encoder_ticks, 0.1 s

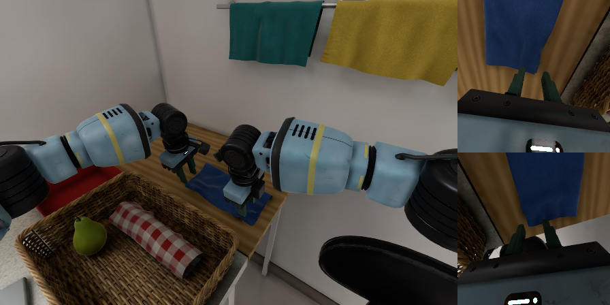R joints 113 2 -99 74 85 -83 7, 538 31 963, 16 -7 -98, 90 -41 18, 35. L joints 104 34 -85 73 82 -81 -75, 628 226 962, 15 -7 -99, -90 41 -17, 33. Torso joints 457. Base. Head 10 35. Camera 169 15 1391, 81 14 -57, 17 -99 0
3335,2070,921,2890,3017,1098,2129,35,3236,2429,1085,2877,2983,1124,1193,33,457,0,0,2048,2161,2446

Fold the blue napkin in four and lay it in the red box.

3364,2083,924,2899,3039,1087,2119,36,3252,2408,1090,2848,2997,1095,1184,33,458,0,0,2048,2160,2444
